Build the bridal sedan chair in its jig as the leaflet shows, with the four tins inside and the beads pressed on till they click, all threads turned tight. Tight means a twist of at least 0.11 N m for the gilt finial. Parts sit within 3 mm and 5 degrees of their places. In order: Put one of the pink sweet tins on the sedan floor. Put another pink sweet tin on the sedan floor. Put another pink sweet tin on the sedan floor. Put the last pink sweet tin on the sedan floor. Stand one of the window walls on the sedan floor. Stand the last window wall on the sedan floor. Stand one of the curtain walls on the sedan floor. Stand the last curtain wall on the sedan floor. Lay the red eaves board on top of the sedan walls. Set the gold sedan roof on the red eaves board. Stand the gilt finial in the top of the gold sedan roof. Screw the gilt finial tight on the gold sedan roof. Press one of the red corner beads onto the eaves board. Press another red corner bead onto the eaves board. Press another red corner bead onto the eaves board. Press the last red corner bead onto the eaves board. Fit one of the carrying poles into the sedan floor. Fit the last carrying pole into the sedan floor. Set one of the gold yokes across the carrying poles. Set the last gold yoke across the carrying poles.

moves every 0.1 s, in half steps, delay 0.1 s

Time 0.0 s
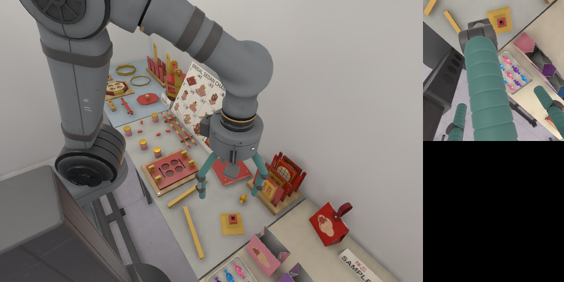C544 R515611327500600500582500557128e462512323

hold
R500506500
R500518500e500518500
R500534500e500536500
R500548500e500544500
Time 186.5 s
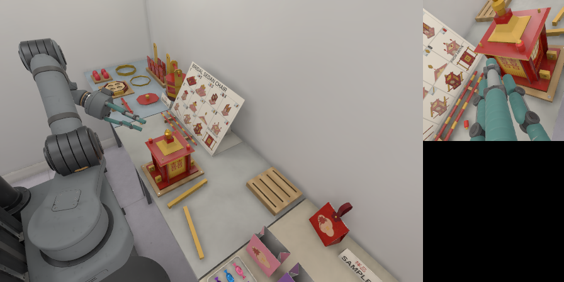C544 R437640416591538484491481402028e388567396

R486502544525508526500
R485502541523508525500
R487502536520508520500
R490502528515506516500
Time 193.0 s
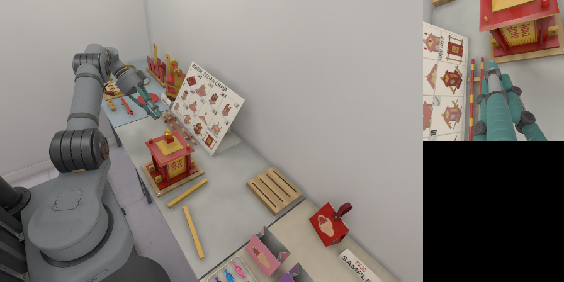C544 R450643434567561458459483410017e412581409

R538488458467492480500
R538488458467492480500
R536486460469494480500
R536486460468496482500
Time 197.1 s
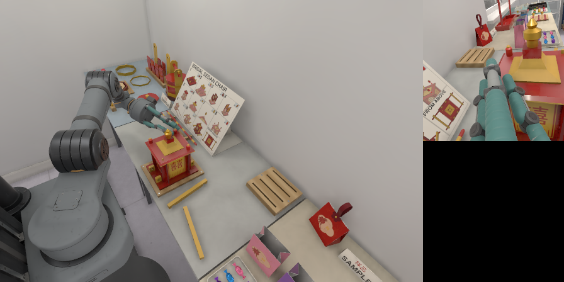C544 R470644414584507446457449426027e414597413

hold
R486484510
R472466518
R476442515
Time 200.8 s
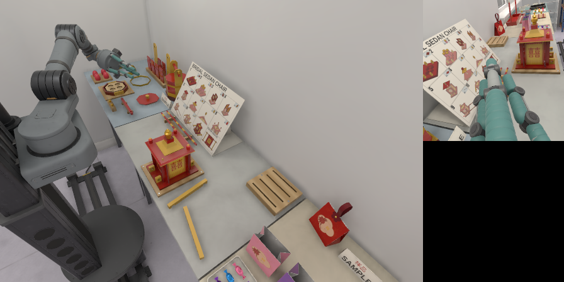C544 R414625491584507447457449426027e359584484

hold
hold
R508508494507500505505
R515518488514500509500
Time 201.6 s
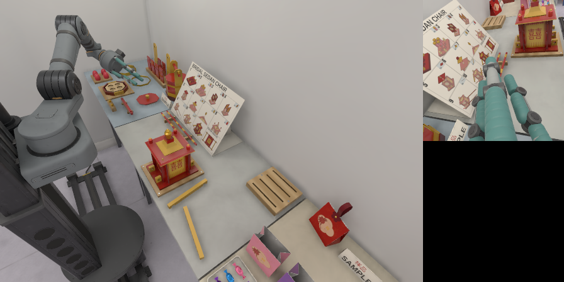C544 R419632486582525448461458418032e365575482

R531542473534506523500
R531542473532508524500
R530540475532510524500
R530540477532510524500
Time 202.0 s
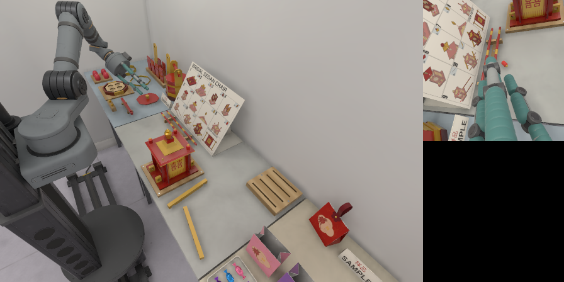C544 R426641480574549453463472412032e374562476

R530540477530510523500
R530540475529510525500
R530540475529510525500
R530540475527512525500
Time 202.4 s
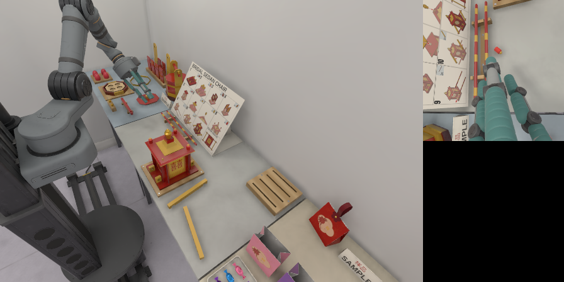C544 R432650475560570462460485410032e385552468

R530538477527512525500
R530538477527512525500
R530538475525514526500
R530538475525514526500
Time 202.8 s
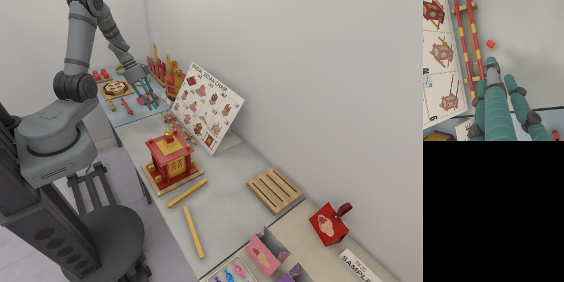C544 R438658469543586473453495412032e398545459

R530538477524514528500
R528538476524514528500
R528538474522514527500
R528538474522514529500
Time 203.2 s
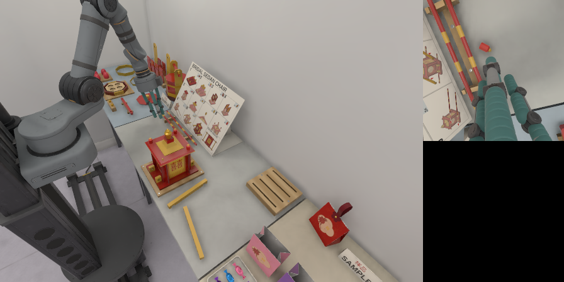C544 R444666464523596485444500417032e414543451

R528536476520514528500
R527534478518514526500
R520536486515510518500
R512534491509506512500
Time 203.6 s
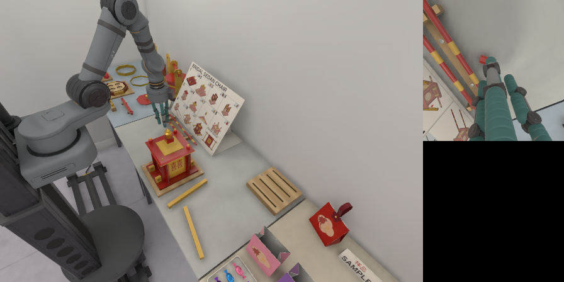C544 R450674458503600497435500424032e431545443

R503522497
hold
hold
hold
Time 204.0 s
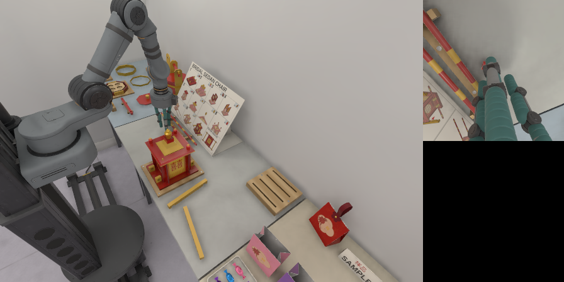C544 R451678458500600499434499425032e438549443

hold
hold
R498516499
R496530499502502501500
R498532499
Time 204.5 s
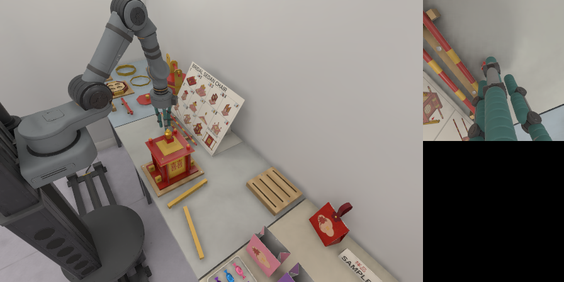C544 R451679458500600499434499425032e439549443

R499526497
R498514499
hold
R500500500
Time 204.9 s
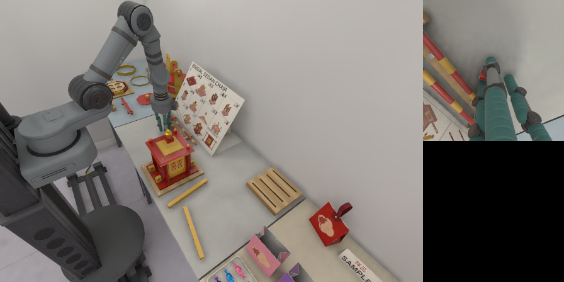C544 R451685457499600500433500425032e441553446

R500500500500500500477
hold
hold
hold
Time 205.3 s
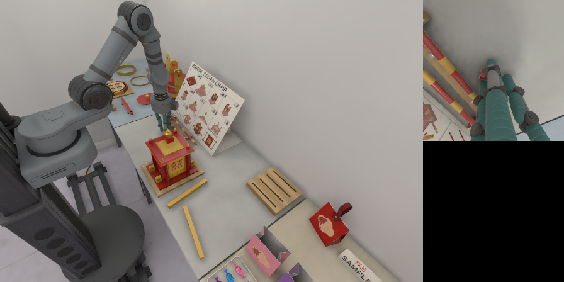C544 R451685458499600500434500425022e441553446

hold
hold
hold
hold
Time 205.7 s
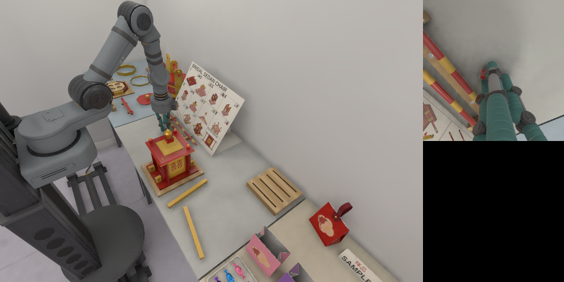C544 R451685458499600500434500425018e441553446

hold
hold
R501476498
R501450496502502501500
R503426480510508501500
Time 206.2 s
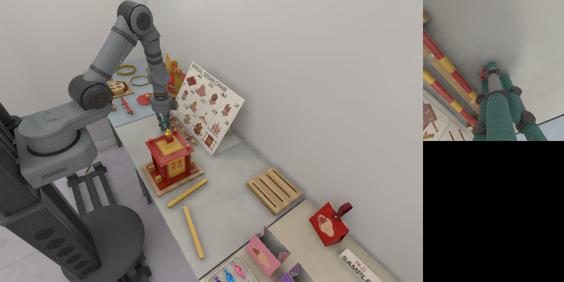C544 R451683457499600500434500425018e440552445

R505412462520516505500
R509404450526520509500
R509402446529520513500
R509402444531522513500
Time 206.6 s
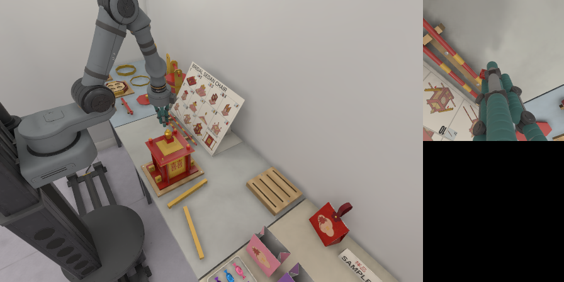C544 R452665451498599513426507433018e435538424

R509404444529522515500
R509408444528522516500
R509414444528520516500
R509420444529520519500
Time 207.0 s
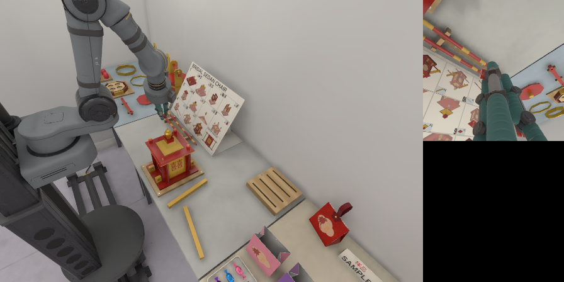C544 R454644439493594535415513448018e425530395

R510426442529520519500
R512436443529520521500
R512446443529520521500
R512454443528518523500
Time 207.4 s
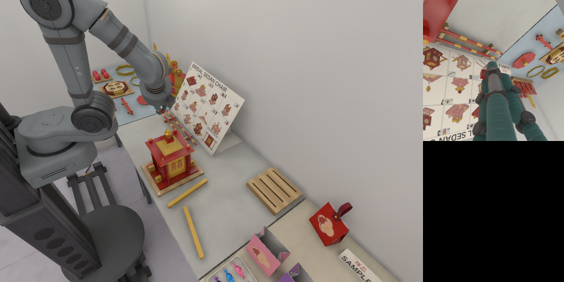C544 R456628427489583555407511465018e420529379

R510462442528516523500
R510472442528516523500
R510480442529516525500
R513488441529514527500
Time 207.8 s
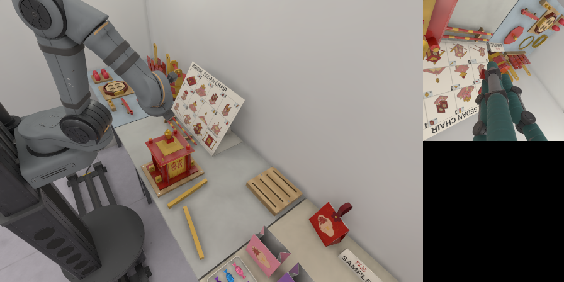C544 R458620414485567572402502478018e426529366

R511494440527512526500
R510496442525512526500
R510496442525512526500
R510496442527510526500
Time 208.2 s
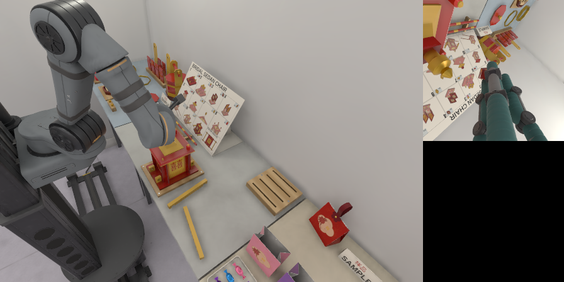C544 R460618402482548586402486487018e441535350

R510498442526508528500
R510502442526506528500
R510508442524506528500
R510530442524506528500
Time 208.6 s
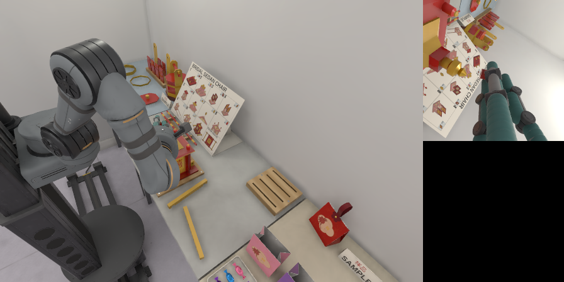C544 R462617389480526595406468488018e453546332

R509554444524504528500
R508578454520502522500
R506588466513502517500
R502576482507500511500
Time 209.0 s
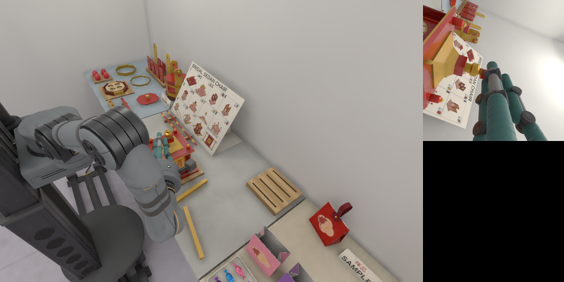C544 R464628377479504598413453483018e463569316

R501554492
R501528498498500499500
hold
hold
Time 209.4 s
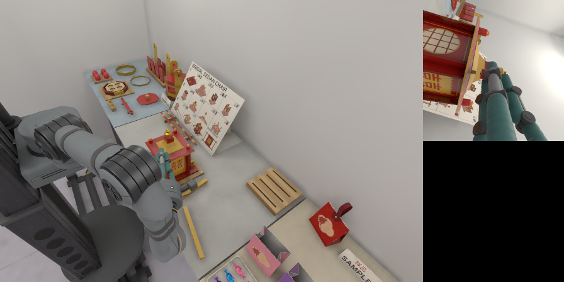C544 R465640375479499598416449481018e467584311

hold
hold
hold
R500504500
R500510500499500502500
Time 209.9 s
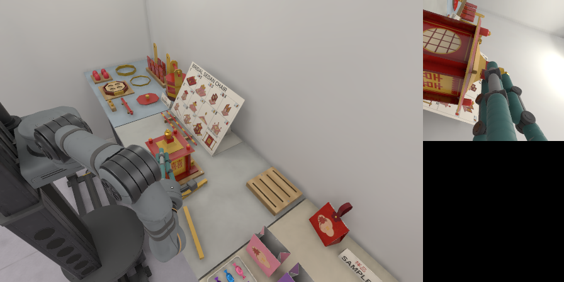C544 R464640375479499598416449482018e467583311

R502512501
R502512501
R500510500
R500510500
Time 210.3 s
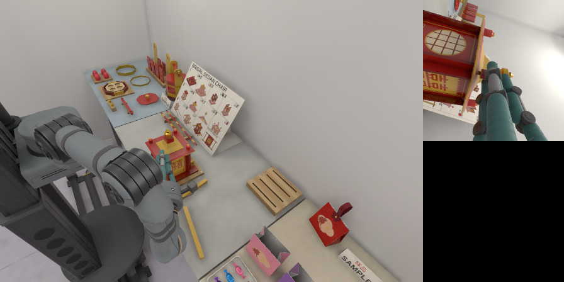C544 R465643375479499598416448482018e467586311

R500506500
hold
hold
R498506499
R498508499499500497500
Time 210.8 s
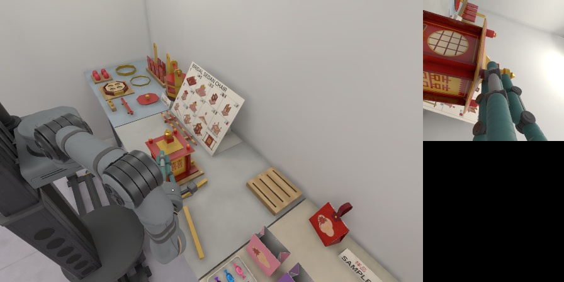C544 R465643375479499598416449482018e467587311

R496512499497498497500
R496514499
R496514501
hold
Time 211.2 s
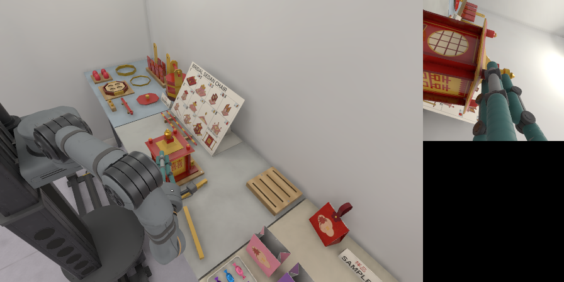C544 R464643374480498598416449482017e467588311

R496512501494498498500
hold
hold
R499508502496498499500
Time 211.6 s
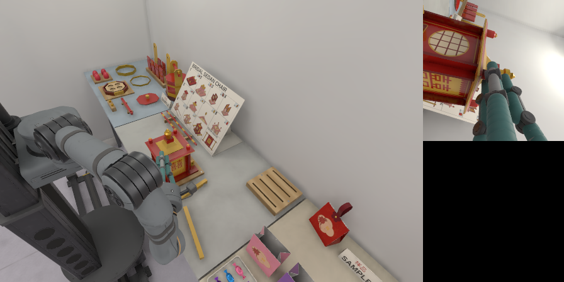C544 R464644374480499598416449482017e467587311

R501504503
R501502503497500501500
R503500503499500502510
hold
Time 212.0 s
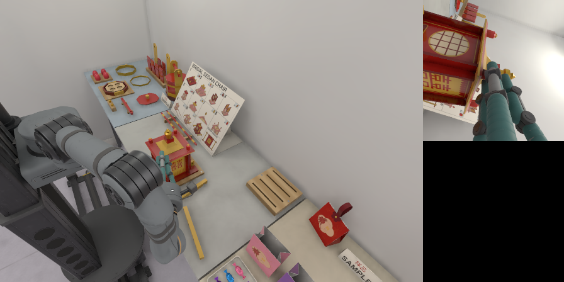C544 R464644375480499598416449482018e467587311

R501500503
hold
hold
hold
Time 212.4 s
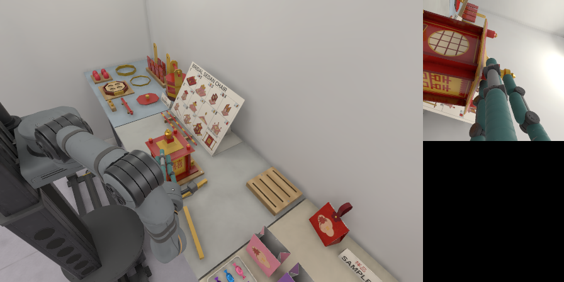C544 R465643375479499598416449482028e468587311

hold
hold
R502490482501500498500
R505480468499502496500
R506476472495502490500
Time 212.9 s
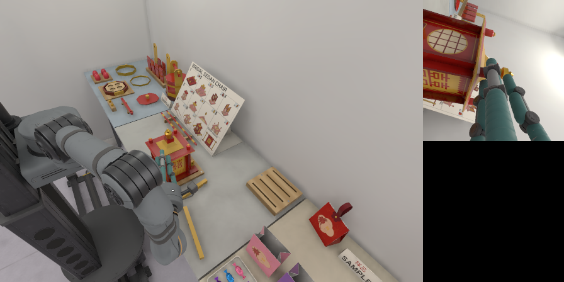C544 R465642373480499598416449482028e467586311

R505476491489500483500
R506472506483498477500
R507470511480496474500
R505470510478496471500
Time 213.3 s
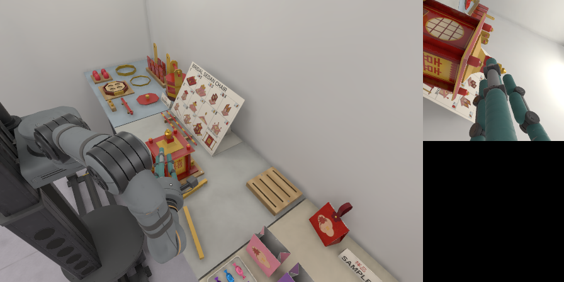C544 R466636371480512597409460487028e463575311

R507472509478494471500
R507472509478492471500
R507476511478492471500
R507480511478492473500
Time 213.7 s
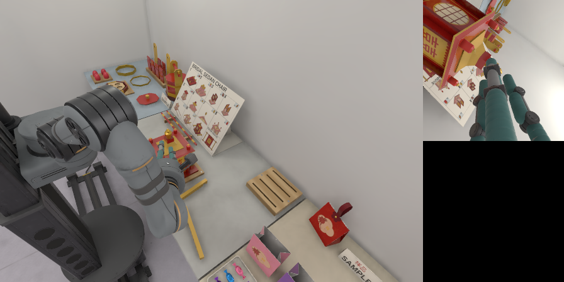C544 R468630373481533593403478488028e458557320

R507482509478490473500
R507484509478488473500
R507486509478486473500
R507488511479486476500
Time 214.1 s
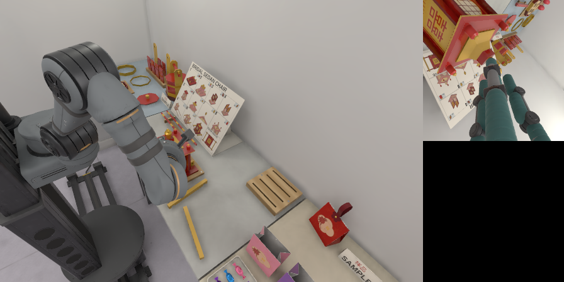C544 R469627375483552584402496482028e450545331

R507492509479486476500
R507492509476484477500
R506492508476482477500
R507492509476482477500e460476541
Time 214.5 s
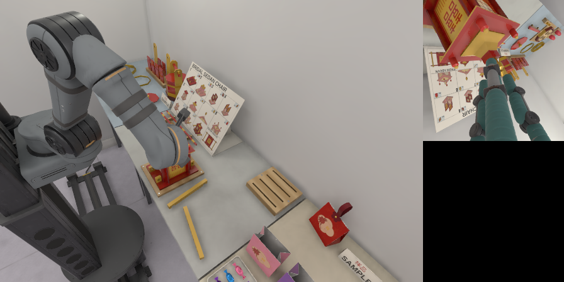C544 R471625377485568571405510470028e442537342

R508494507476482479500
R506492506476482479500
R507492509475480481500
R507492509477478481500
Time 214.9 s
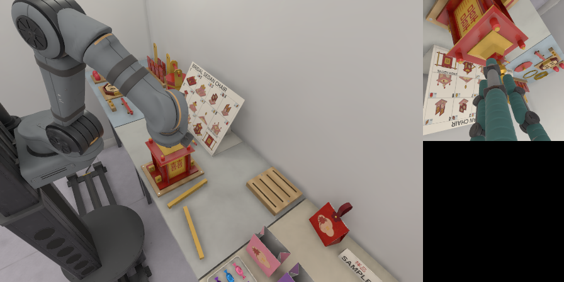C544 R472623378489582556413519455028e434532352

R508492507476478483500
R506492506474478484500
R508492507474478484500
R508492507476476485500
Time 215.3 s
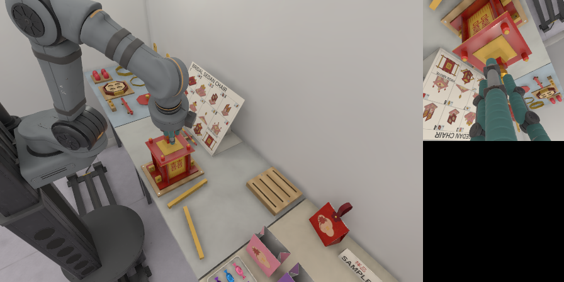C544 R474621380492592537424519438028e427530360

R508490507475476487500
R508490507474476489500
R505492510474476491500
R502494518474476491500
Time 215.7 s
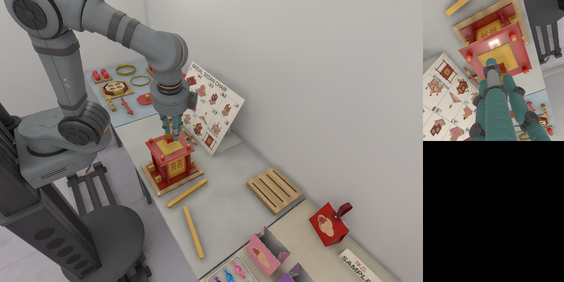C544 R476619382496598518438512422028e423529367

R498496529475474493500
R488502557479474495500
R479510584483476494500
R471516600489480496500
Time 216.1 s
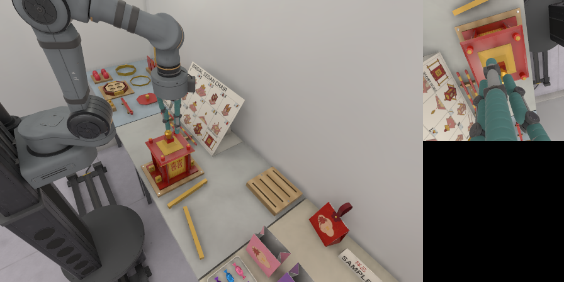C544 R474619391500600501455501411028e420529374

R468518603492484497500
R468518601495484496500
R468518603497484497500
R466518602496484499500
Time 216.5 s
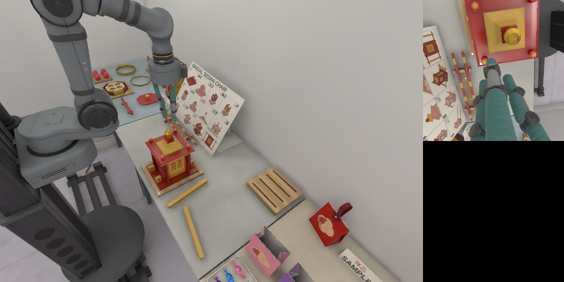C544 R468623413503600494467496406028e419529385

R468518603496484499500
R468518603496484499500
R466520602496484499500
R468524601496484499500
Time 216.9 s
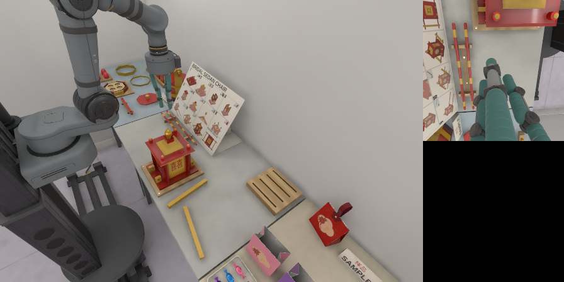C544 R461627435505599491478492403028e421529399

R469530599498484499500
R470540596498486499500
R470548591496486499500
R471556587496486499500
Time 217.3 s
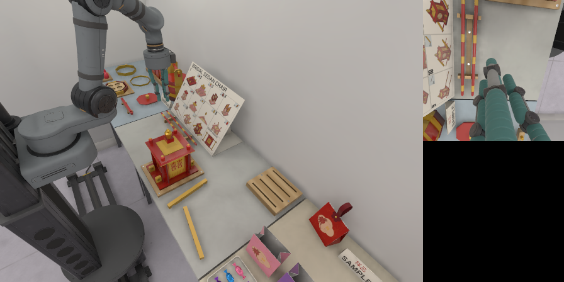C544 R454634456507599488489488401028e423532417

R474566584498486499500
R478574575498488499500
R480582567498490499500
R482586564501490498500
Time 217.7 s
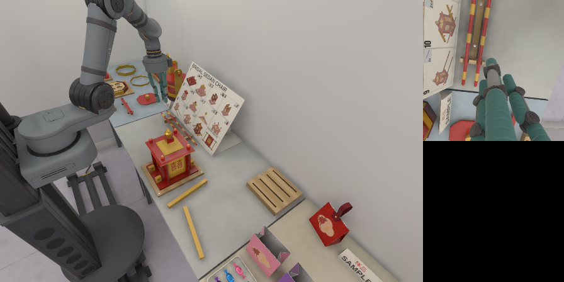C544 R448649473509598484498485401028e423540438

R483590560501490498500
R485588554500492500500
R487582548500494500500
R495566532500494500500
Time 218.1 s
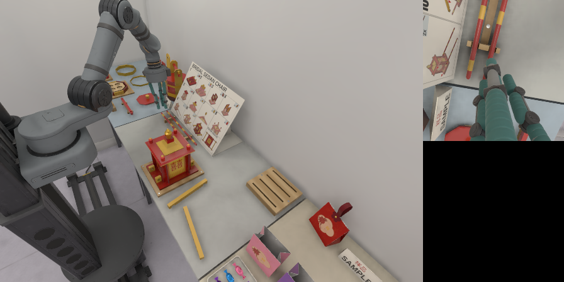C544 R444668485510598483505482402028e423553456

R499546515
R503524503
hold
hold
